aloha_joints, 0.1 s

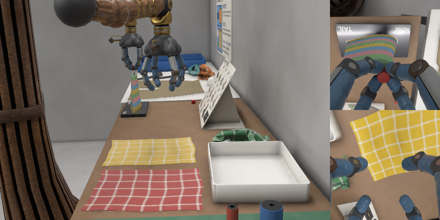R joints 93 55 -118 130 46 -94 -56, 420 -330 259, 0 0 -100, -17 99 0, 85, tips 0 -52 179, 51 0 179, 0 52 179, -52 0 179. L joints 78 73 -123 121 57 -73 -11, 467 355 235, 0 0 -100, -43 90 0, 14, tips 0 14 179, 18 0 179, 0 -19 179, -16 -1 178. Torso joints 639. Base. Camera 3 -1629 522, 29 92 -26, 95 -31 -4
[1.359, 1.267, -2.143, 2.105, 0.994, -1.272, -0.197, 0.07, 0.000, 0.014, 0.179, 0.018, 0.000, 0.179, 0.000, -0.019, 0.179, -0.016, -0.001, 0.178, 1.621, 0.960, -2.066, 2.263, 0.800, -1.634, -0.969, 0.43, 0.000, -0.052, 0.179, 0.051, 0.000, 0.179, 0.000, 0.052, 0.179, -0.052, 0.000, 0.179, 0.639, 0.000, 0.000, 0.000]

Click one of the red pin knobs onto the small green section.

[1.357, 1.263, -2.145, 2.100, 0.992, -1.271, -0.198, 0.00, 0.001, -0.009, 0.165, -0.016, -0.005, 0.155, 0.001, 0.017, 0.154, 0.014, 0.002, 0.158, 1.621, 0.960, -2.066, 2.263, 0.800, -1.634, -0.969, 0.43, 0.000, -0.052, 0.179, 0.052, 0.000, 0.179, 0.000, 0.052, 0.179, -0.052, 0.001, 0.179, 0.639, 0.000, 0.000, 0.000]
